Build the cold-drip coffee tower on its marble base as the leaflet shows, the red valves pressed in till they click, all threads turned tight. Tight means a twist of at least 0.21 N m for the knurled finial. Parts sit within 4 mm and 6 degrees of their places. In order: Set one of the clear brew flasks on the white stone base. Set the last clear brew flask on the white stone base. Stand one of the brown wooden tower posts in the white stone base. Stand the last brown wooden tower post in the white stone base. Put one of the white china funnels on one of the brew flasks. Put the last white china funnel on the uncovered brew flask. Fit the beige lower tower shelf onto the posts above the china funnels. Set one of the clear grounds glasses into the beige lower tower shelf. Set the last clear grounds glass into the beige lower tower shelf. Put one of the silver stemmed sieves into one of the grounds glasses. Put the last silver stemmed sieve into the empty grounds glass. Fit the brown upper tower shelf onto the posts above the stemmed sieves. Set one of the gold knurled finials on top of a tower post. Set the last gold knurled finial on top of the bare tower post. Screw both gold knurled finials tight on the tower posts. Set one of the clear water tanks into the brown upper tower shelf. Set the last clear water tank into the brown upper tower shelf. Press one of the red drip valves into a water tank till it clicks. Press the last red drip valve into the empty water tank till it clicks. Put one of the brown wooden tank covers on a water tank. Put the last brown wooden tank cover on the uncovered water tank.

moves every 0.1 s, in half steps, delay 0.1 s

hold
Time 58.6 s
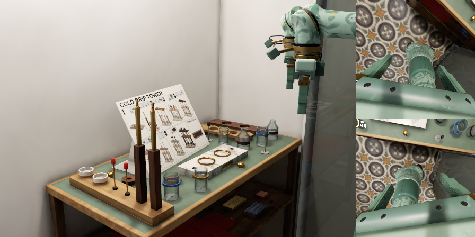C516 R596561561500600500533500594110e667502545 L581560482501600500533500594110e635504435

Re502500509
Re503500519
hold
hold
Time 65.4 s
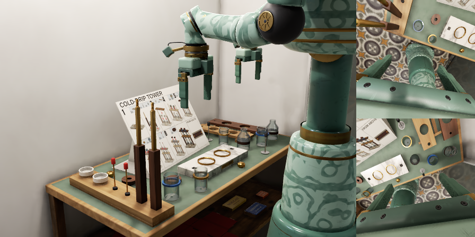C516 R569566615500600500576500564110e623464601 L512560500501600500557500582110e551504439

L503486547511514502500e468494508
L506482568515522503500e453492510
L513480580516528501500e441490514
L517480580516532501500e430484516
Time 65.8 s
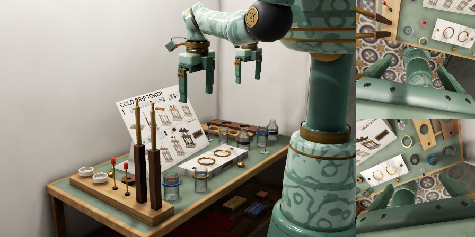C516 R569566615500600500576500565110e623464601 L514557513500600509569493572110e542502442

L521484574513534502500e421476515
L521492559512534500500e412468514
L515504536506532499500e409462512
L505516510498530499500e410456510
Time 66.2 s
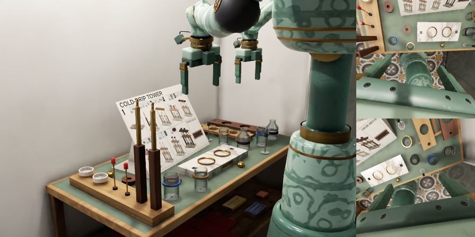C516 R569566615500600500576500565110e623464601 L518555525501599516583490555110e530498444

L490524486493524500500e415450506
L474528466490516501500e420446503
L458528454487510501500e427446498
L449526446487506501500e437448497
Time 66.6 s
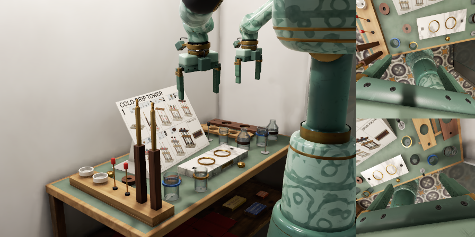C516 R569566615500600500576500565110e623464601 L515561522502600510590494542110e512488446

L448520447487502501500e448454495
L452514452489498502500e460462495
L462510463492496502500e473472497
L476504478e485482497
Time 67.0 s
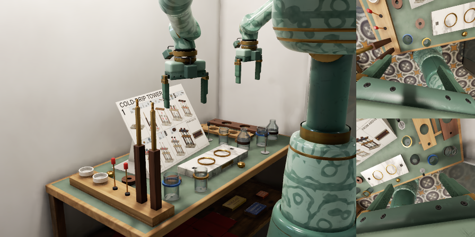C516 R569566615500600500576500565110e623464601 L503565511500600501591499542110e500477445

L489500491
hold
hold
hold
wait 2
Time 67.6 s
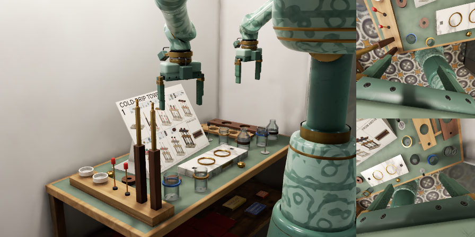C516 R569566615500600500576500565110e623464601 L502565510500600500591500542110e499476445

hold
Re504504505 Le496506499
hold
R501498498e507506507 L501498498e493510496
Re508506505 Le492510495
Re510510507 Le492512495
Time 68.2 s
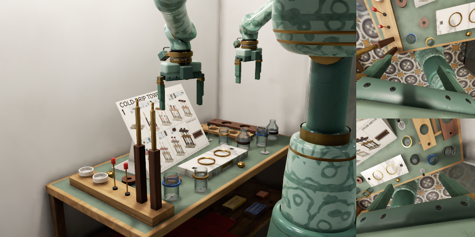C516 R569566615500600500576500565110e623464602 L502565510500600500591500542110e498477444

Re509510508 Le491512496
Re509510508 Le491514496
R500498500e511512509 Le489516495
Re511514509 Le489516495
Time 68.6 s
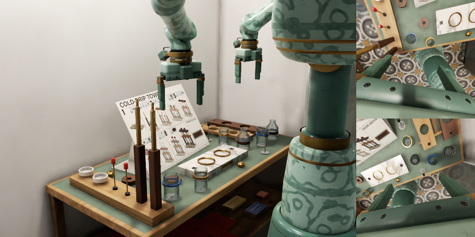C516 R569566615500600500576500565110e626466604 L502565510500600500591500542110e496480443

Re512514508 Le489518495
Re512516508 L502498501e489520495
Re512518508 Le488520497
Re513518509 Le486520496
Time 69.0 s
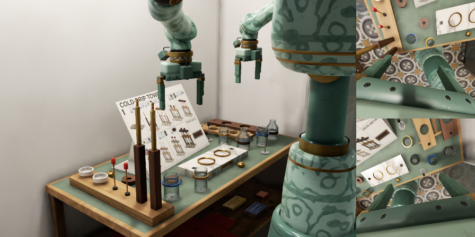C516 R569566615500600500576500564110e628469605 L502565510500600500591500542110e494484442

Re512518508 Le486522496
Re512520508 Le486522496
Re512522508 Le488522497
Re513522506 Le487522498
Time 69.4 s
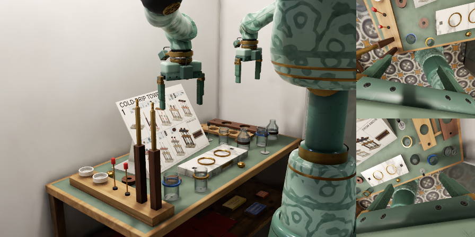C516 R569566615500600500576500565110e631473607 L502565510500600501591500542110e491488441

Re513522506 L502498501e487522498
Re511522505 Le487522498
Re511524505 Le487520498
Re511524505 Le487520498
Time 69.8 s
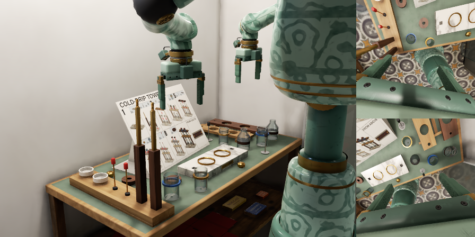C516 R569566615500600500576500565110e634478608 L502565510500600500591500542110e488493440

Re509524504 Le487520501
Re509524504 Le487520501
Re509526504 Le487520501
Re509526504 Le487520501
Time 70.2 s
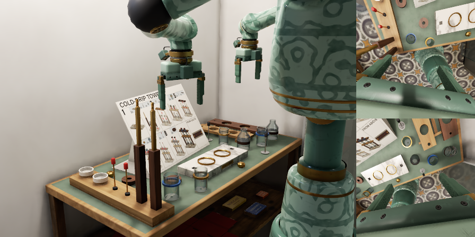C516 R569566615500600500576500565110e636483609 L502565510500600500591500542110e485497440

Re509526504 Le487520501
Re508528503 L503500499e488520504
Re508528503 Le488518504
R499500497e507528504 Le488516504
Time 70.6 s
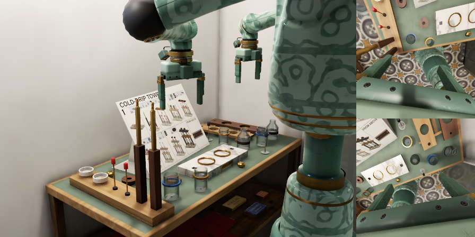C516 R569566615500600500576500565110e638489610 L502565510500600500591500542110e483501440

Re505528503 Le488518504
Re506530502 Le488518504
Re505530503 Le488516504
Re505530503 Le488516504
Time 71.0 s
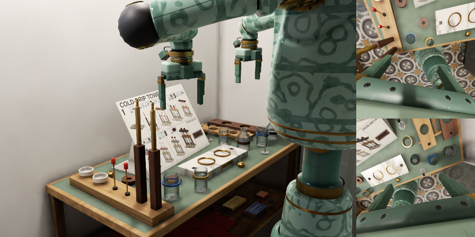C516 R569566615500600500576500565110e640495611 L502565510500600500591500542110e480505440

Re505532503 Le490518505
R500500500e503530502 Le490516505
Re502530504 Le490514505
Re502530504 Le490514505
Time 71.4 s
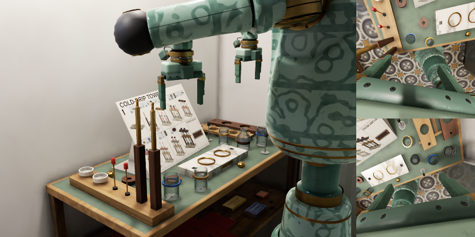C516 R569566615500600500576500565110e641501611 L502565510500600500591500542110e478509441

Re503526502 L502500501498498499500e492512505
Re501522503 Le492510505
Re501520503 L500500500500500500500e493508503
R501502498e501520503 L501502498e494510501
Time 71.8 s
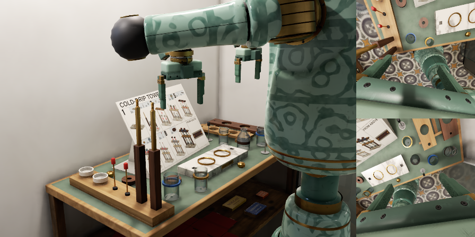C516 R569566615500600500576500565110e642506612 L502565510500600500590500543110e476511442

Re501516503 Le494506501
hold
Re499514502 Le496506502
R500500500
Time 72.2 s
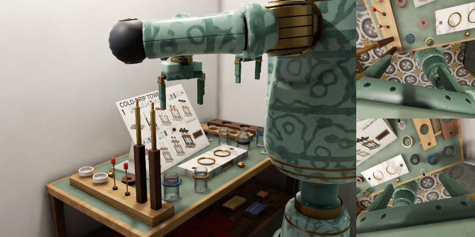C516 R569566615500600500576500565110e642510612 L502565510500600500591500542110e475513442

Re499514502 L501504498e497506501
L500500500e497504501
R501502498
hold
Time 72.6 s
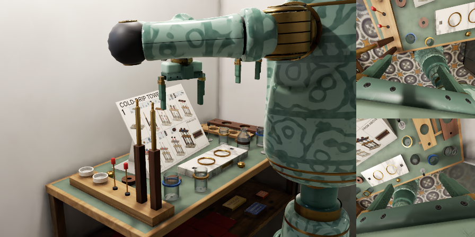C516 R569566615500600500576500565110e642512612 L502565510500600500591500542110e474514442

hold
hold
L500502500
R500510500e499514502 L500510500e497492501
R500526500e499532502 L500526500e494490501
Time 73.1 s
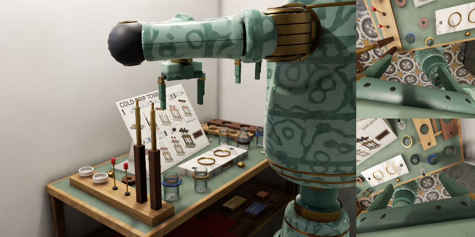C516 R569566615500600500576500565110e642513613 L502565510500600500591500542110e474514442

R500542500e498546503 L500540500e493498503
R500552500e498550503 L500550500e492510505
R500554500e498554503 L500554500499500497500e492522505
R500544500e498548503 L500544500e492522505
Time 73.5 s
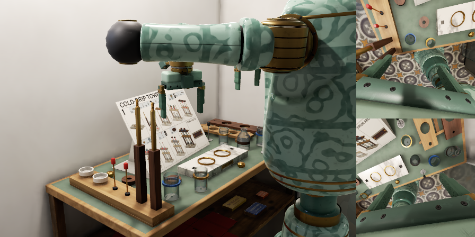C516 R569574615500600500576500565110e642521613 L502573510500600500591500542110e473514443

R501540498e498544503 L500538500e492522505
R501540498e499544504 L501540498e492524505
R500542500e499546504 L500542500e491524506
R500542500e499548504 L503542499e491524506
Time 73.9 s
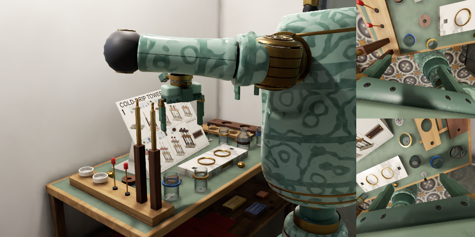C516 R569584615500600500576500565110e642531614 L502583510501600499591499542110e471519444

R501536498e499548504 L503536499502500501500e493518507
R503522499e501538503 L501522498e495506504
Re502520501 L501506498e499494504
hold
